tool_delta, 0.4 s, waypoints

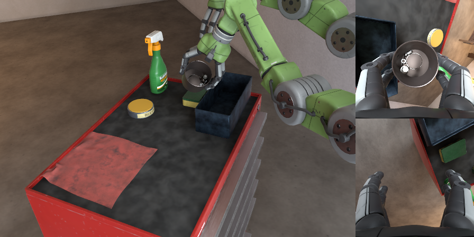R 134 452 1185, 0 100 0, -76 0 -65, 126, tips 18 -74 147, 18 74 147, -18 74 147, -18 -74 147. L 40 494 938, -44 88 18, -83 -47 29, 71, tips 18 45 147, 18 -42 147, -18 -43 147, -18 44 147. Camera 1606, -2 57 82, 100 4 0

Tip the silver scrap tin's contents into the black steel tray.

R500500500 L485475487502500453485t500492500i500514499m500514499r500486499
